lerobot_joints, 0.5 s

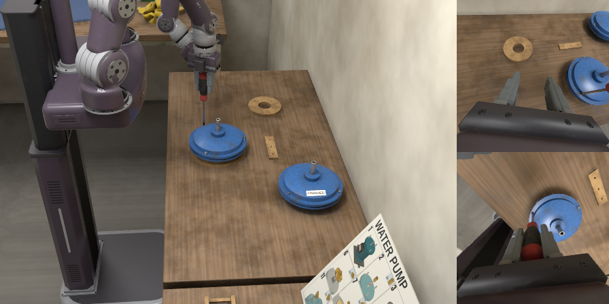R joints -45 21 39 88 0 33 162, 330 83 197, -1 -1 -100, 89 -45 0, 31. L joints 37 23 48 123 133 55 -15, 367 251 170, 68 -25 -69, -34 -94 0, 48. Torso joints 809. Base. Camera 261 -1403 1080, 8 79 -61, 100 -9 2
{"right_j1.pos": -45.2, "right_j2.pos": 20.7, "right_j3.pos": 38.8, "right_j4.pos": 88.0, "right_j5.pos": -0.3, "right_j6.pos": 33.1, "right_j7.pos": 162.5, "right_grip.pos": 33, "left_j1.pos": 36.6, "left_j2.pos": 23.3, "left_j3.pos": 47.9, "left_j4.pos": 122.6, "left_j5.pos": 132.6, "left_j6.pos": 54.8, "left_j7.pos": -14.5, "left_grip.pos": 51, "t1.pos": 808.8, "forward.pos": 0.0, "left.pos": 0.0, "turn_left.pos": 0.0}

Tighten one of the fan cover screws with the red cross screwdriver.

{"right_j1.pos": -45.4, "right_j2.pos": 20.1, "right_j3.pos": 38.7, "right_j4.pos": 88.6, "right_j5.pos": 0.1, "right_j6.pos": 33.1, "right_j7.pos": 141.7, "right_grip.pos": 1, "left_j1.pos": 36.6, "left_j2.pos": 23.3, "left_j3.pos": 47.9, "left_j4.pos": 122.7, "left_j5.pos": 132.7, "left_j6.pos": 54.8, "left_j7.pos": -14.5, "left_grip.pos": 51, "t1.pos": 808.7, "forward.pos": 0.1, "left.pos": 0.0, "turn_left.pos": 0.0}
